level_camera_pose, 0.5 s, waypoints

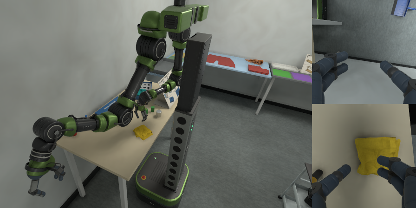R -77 899 1113, 6 100 -5, 77 -8 -63, 45, tips 0 -32 145, 12 31 147, -12 31 147. L -367 643 373, 0 100 0, -35 0 -94, 55, tips 0 37 146, 12 -36 147, -12 -35 147. Base. Camera 1014, 3 56 83, 100 -6 0
R481725528506600495577492437045t500500500i500500500m500500500 L408661343500600500465500406055t500500500i500500500m500500500 B500500500

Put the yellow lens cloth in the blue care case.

R478748524510599490574486434045 L408661343500600500465500406056t500501500
